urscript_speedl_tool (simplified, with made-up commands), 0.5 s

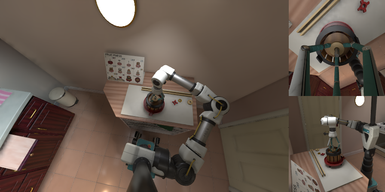R 92 771 359, 1 100 1, 24 1 -97, 46, tips 0 -29 199, 25 15 199, -26 14 199. Base. Camera 945, 0 90 45, 100 0 0

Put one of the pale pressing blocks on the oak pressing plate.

speedl(in_tool([0.000, -0.001, 0.000, 0.00, 0.00, 0.00]), a=5)
rq_move(187)
set_thumb([0.000, -0.026, 0.005])
set_index([0.030, 0.022, 0.008])
set_middle([-0.032, 0.020, 0.008])
set_base([0.000, 0.000, 0.000])
